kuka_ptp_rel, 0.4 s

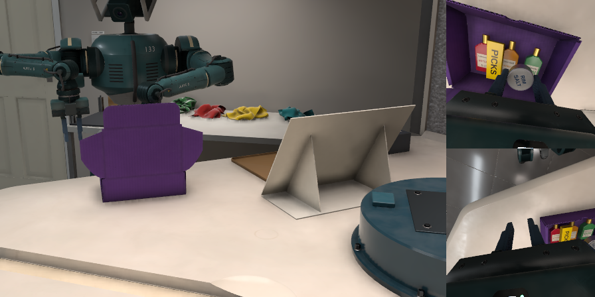R joints 101 60 -101 125 94 -85 61, 370 -223 149, 1 2 -100, -6 100 2, 30. L joints 88 9 -96 71 91 -83 62, 515 4 92, 0 -1 -100, 0 100 -1, 50. Torso joints 432. Base. Camera 2005 -180 542, -93 25 -27, 26 96 -1

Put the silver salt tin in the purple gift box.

R: PTP_REL {A1 0.19, A2 -5.34, A3 5.28, A4 -14.23, A5 5.51, A6 -1.17, A7 -35.40}
R: GRIP(44.8)
L: PTP_REL {A1 -3.15, A2 -1.07, A3 -2.42, A4 -2.25, A5 -1.51, A6 3.53, A7 -0.72}
L: GRIP(61.7)
SET_torso({t1 1.6})
